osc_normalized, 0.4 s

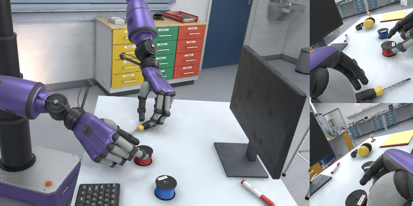R 845 -373 62, 73 44 -52, 56 -82 10, 56, tips 27 25 218, 27 138 220, 11 76 130, -18 70 116, -38 68 104. L 812 -111 43, -10 -34 -93, -84 53 -11, 46, tips 27 -46 217, 41 -118 219, 11 -118 219, -17 -70 115, -37 -68 104. Camera 1075 -1304 722, -18 88 -44, 97 23 8

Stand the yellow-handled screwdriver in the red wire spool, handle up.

[0.076, 0.055, -0.090, 0.000, 0.000, 0.000, 0.38, -0.006, 0.029, -0.003, 0.000, -0.023, 0.001, 0.001, -0.003, 0.002, 0.001, -0.004, 0.003, 0.000, 0.000, 0.000, -0.018, -0.031, -0.082, 0.000, 0.000, 0.000, 0.53, 0.006, -0.052, -0.005, -0.001, 0.018, -0.001, 0.000, 0.019, -0.001, 0.006, -0.007, -0.018, 0.004, -0.007, -0.016]
